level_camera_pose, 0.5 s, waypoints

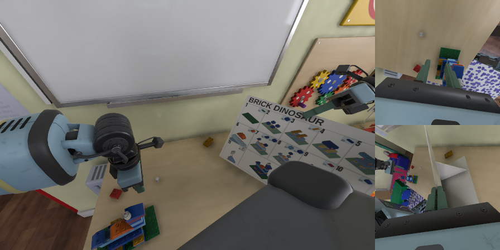R 400 244 340, -72 68 10, 56 49 67, 3. L -149 391 182, 1 100 -1, 36 -1 -93, 35. Base. Camera 564, 0 65 76, 100 0 0
R600561335428568510556549567003 L463598296501600499536499407035 B500500500

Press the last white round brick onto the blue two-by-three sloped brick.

R600561335427568510556550566000 L466627317501600500529499404035
